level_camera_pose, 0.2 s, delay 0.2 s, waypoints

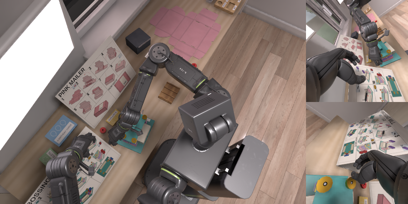R -147 1065 236, 0 100 0, -80 0 -60, 15, tips 14 29 102, 20 57 105, 5 58 105, -8 35 49, -19 34 45. L -227 854 160, 0 100 0, -17 0 -99, 40, tips 12 -13 104, 20 -66 105, 6 -66 105, -8 -34 55, -18 -33 50. Base. Camera 1178, 2 92 38, 100 -2 0
R463766309500600500420500440015t500500500i500500500m500500500r500500500l500500500 L443714290500600500483500401040t500500500i500500500m500500500r500500500l500500500 B500500500

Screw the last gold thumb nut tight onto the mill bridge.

R462767312500600500420500440026t496489502l501500499 Lt500501500 B500499500
